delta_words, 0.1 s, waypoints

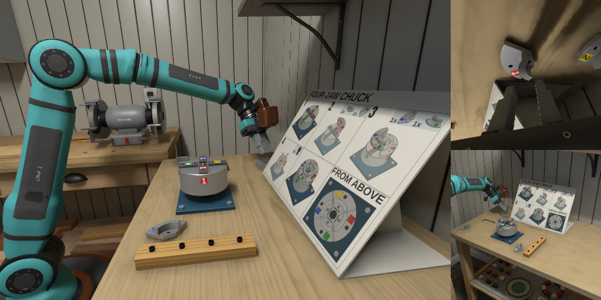R 135 223 753, 35 81 -47, 80 0 60, 27. Camera 1134, -1 28 96, 100 4 0

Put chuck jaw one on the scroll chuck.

R down 13 tipaway 0
